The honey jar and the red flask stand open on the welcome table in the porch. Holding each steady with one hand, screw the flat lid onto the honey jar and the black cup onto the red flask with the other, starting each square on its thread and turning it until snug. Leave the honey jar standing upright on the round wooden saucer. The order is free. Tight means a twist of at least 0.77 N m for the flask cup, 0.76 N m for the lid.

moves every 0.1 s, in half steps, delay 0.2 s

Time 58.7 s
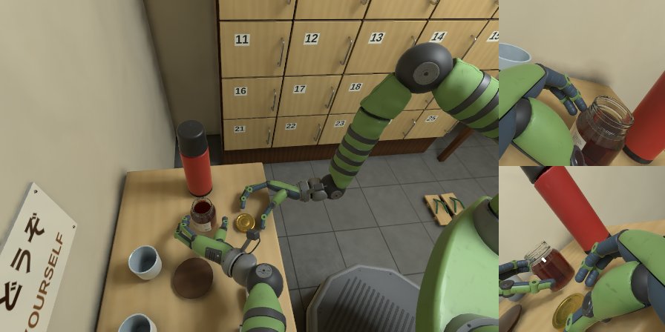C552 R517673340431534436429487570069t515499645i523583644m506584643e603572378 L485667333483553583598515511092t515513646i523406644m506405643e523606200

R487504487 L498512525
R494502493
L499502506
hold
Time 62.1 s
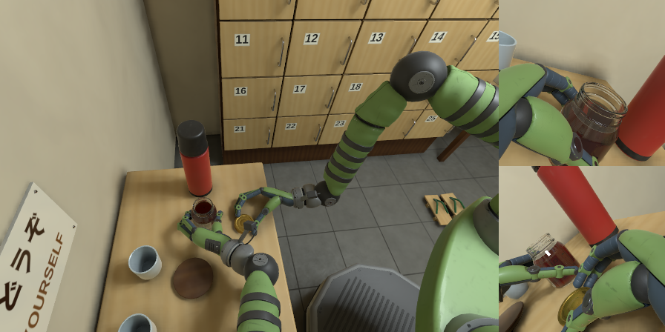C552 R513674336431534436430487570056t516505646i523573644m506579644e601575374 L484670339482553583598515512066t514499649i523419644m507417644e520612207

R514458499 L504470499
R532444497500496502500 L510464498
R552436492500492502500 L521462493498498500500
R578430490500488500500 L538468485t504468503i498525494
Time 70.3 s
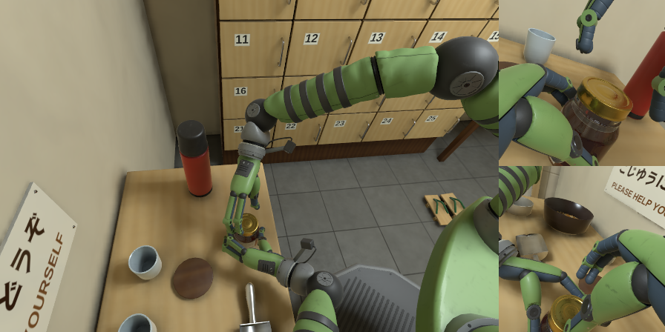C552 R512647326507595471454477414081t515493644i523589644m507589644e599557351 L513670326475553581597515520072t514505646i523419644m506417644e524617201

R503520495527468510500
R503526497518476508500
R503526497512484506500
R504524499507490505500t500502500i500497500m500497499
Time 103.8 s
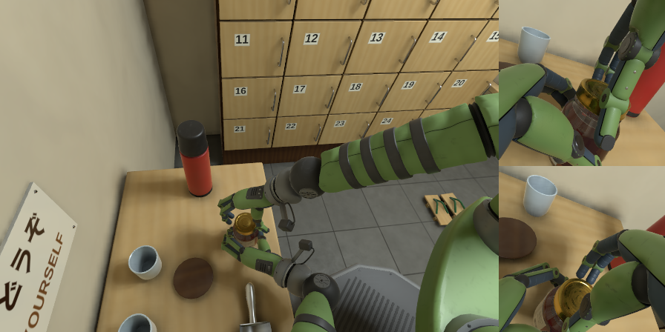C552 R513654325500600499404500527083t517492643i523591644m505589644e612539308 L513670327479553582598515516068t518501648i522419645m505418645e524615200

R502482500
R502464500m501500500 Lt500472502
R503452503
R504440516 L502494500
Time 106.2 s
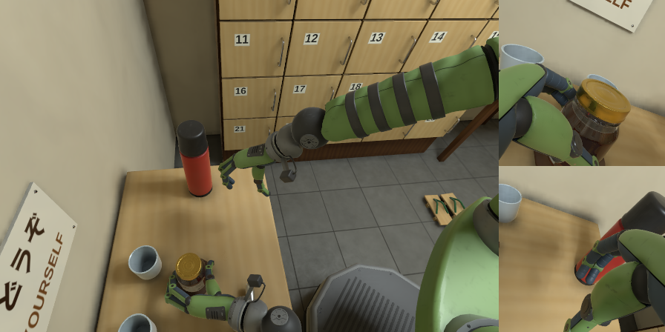C552 R512639343500600499404500527081t515493644i523590644m506589644e616531321 L480667299458553574590515541072t514505646i522419645m506417645e532604181

hold
L502496500500500500500
hold
hold
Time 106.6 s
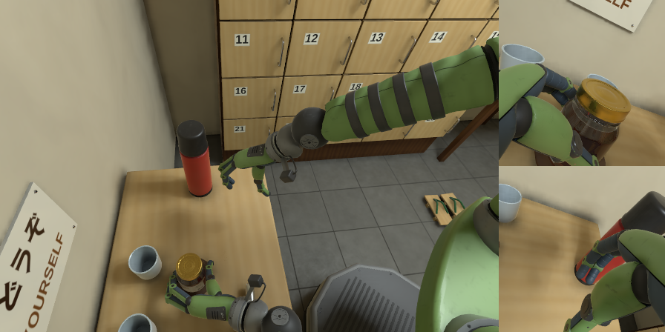C552 R512639343500600499404500527081t515493644i523590644m506589644e616532321 L480667299458553574590515541071t514504646i523418645m506417645e532605182

hold
hold
hold
hold
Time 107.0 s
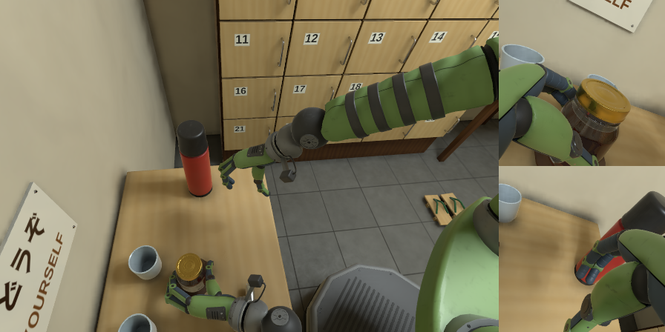C552 R512639343500600499404500527081t515493644i523590644m506589644e616532321 L480667299458553574590515541071t514504646i523418645m506417645e532605181

hold
Lt502479503i499518496m500511497
Lt501494501i500505499m500503499
Lt500501501i500499500m500499500
Lt500501499i500499500m500499500
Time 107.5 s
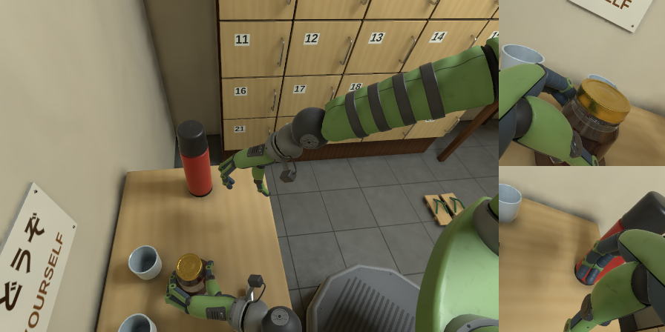C552 R512639343500600499404500527081t515493644i523590644m506589644e616531321 L480667299458553574590515541071t514504646i523418645m506417645e532605181

Lt500500499i500499500m500499500
Lt500502499i500498500m500498500
Lt500506500i500492500m500492500
Lt502512498i500483499m500485499
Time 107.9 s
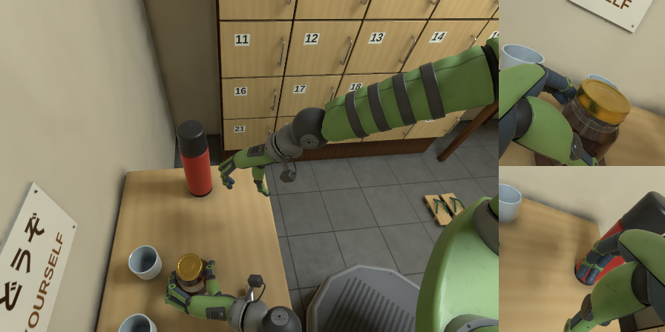C552 R512639343500600499404500527081t515493644i523590644m506589644e616531321 L480667299458553574590515541077t513507645i523416645m506415645e532604181

Lt502514497i500488499m500489499
Lt501509498i500495499m500495499
Li500499500m500499500
L505498497t500501500m500499500
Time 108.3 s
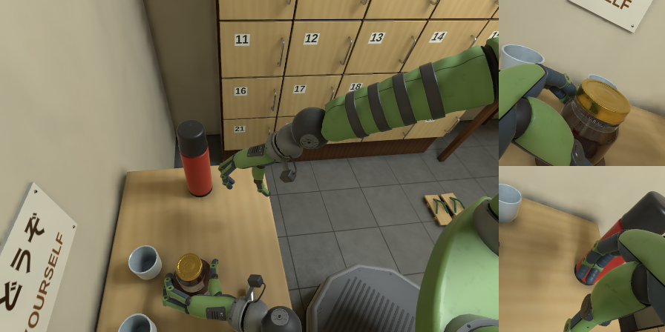C552 R512639343500600499404500527081t515493644i523590644m506589644e616531321 L480667299458553574590515541098t515516644i523403644m506403644e532604181

L506496492t500499500
L512488483t500497500i500499500m500499500
L517478474
L524468464
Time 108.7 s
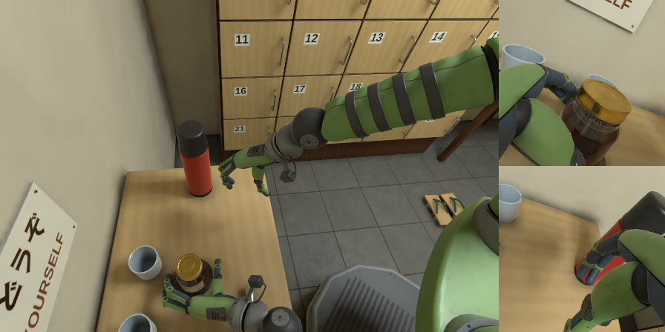C552 R512639343500600499404500527081t515493644i523590644m506589644e616531321 L480667298458553574590515541106t515521643i523400644m506400644e533604181

L527462457t500503500i500497500m500497500
L529452456
L526442459e537440463
L521424468e535426474
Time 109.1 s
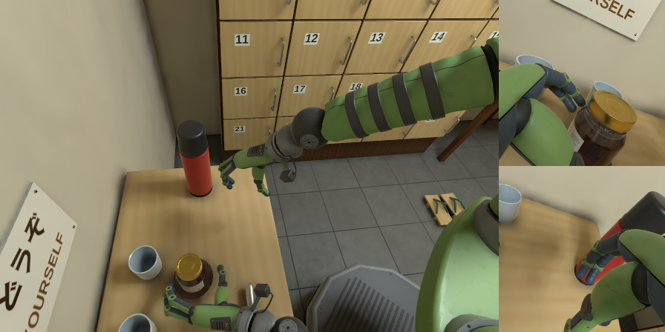C552 R512639343500600499404500527081t515493644i523590644m506589644e616531321 L484663292458553574590515541106t515520643i523399644m506399644e536599176

L515410478e534412480
L510396490e532396495
L505394497e533394501
L502404502e530406505
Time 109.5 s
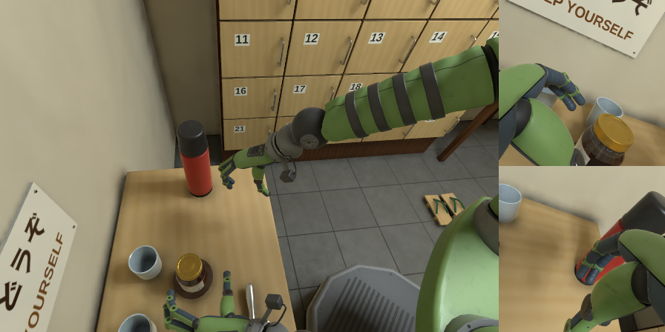C552 R512639343500600499404500527081t515493644i523590644m506589644e616532321 L487651286458553574590515541110t515522643i523397644m506397644e542586171

L502426502e526428504
L502454502
hold
hold
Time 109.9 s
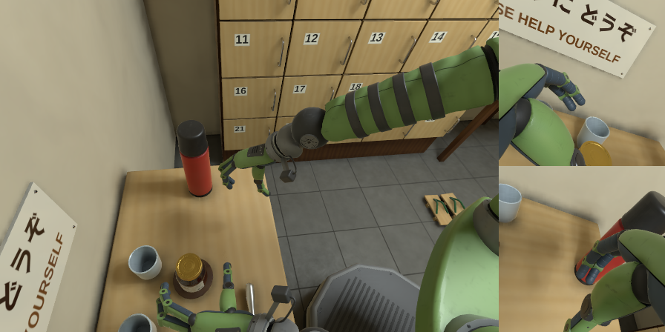C552 R512639343500600499404500527081t515493644i523590644m506589644e616532321 L487635286458553574590515541110t515522643i523397644m506397644e548569171

hold
hold
hold
hold
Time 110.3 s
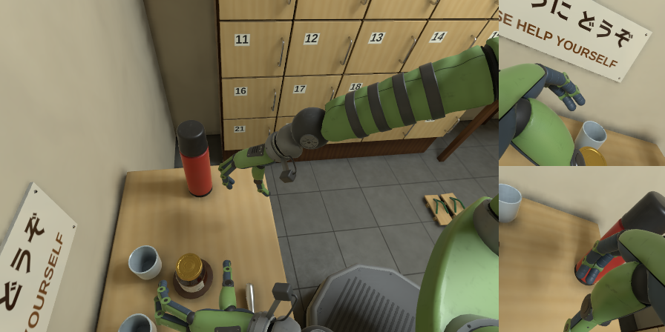C552 R512639343500600499404500527081t515493644i523590644m506589644e616532321 L487633286458553574590515541110t515522643i523397644m506397644e549567171

hold
hold
hold
hold
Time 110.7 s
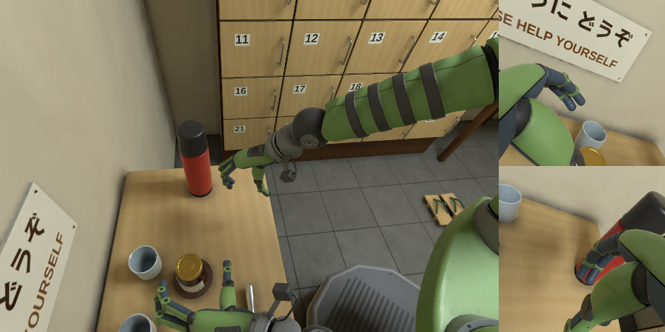C552 R512639343500600499404500527081t515493644i523590644m506589644e616531321 L487633286458553574590515541110t515522643i523397644m506397644e549567171

hold
hold
hold
hold
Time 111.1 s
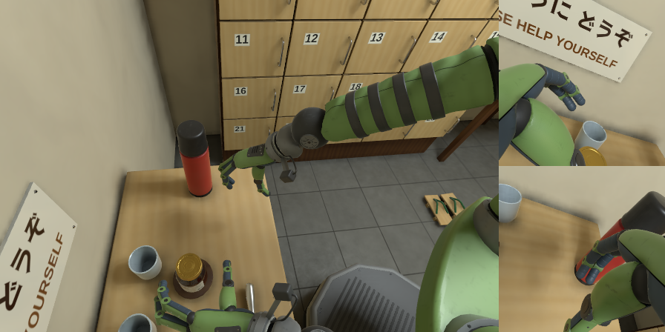C552 R512639343500600499404500527081t515493644i523590644m506589644e616531321 L487633286458553574590515541110t515522643i523397644m506397644e549567171

done
